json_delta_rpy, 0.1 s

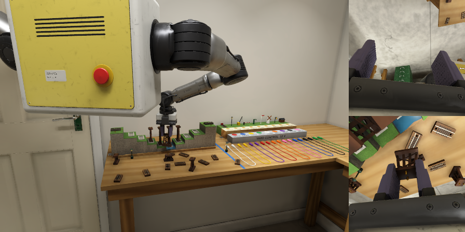R 457 -89 120, 0 0 -100, 1 -100 0, 29. L 302 410 602, 0 0 -100, 0 -100 0, 94. Base. Camera -502 -285 444, 96 16 -24, 16 -99 0

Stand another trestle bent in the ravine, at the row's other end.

{"right": {"position": {"x": 9.1, "y": -14.2, "z": 4.8}, "rotation": {"roll": 0.0, "pitch": -0.1, "yaw": -7.7}, "grip": 0.00}}
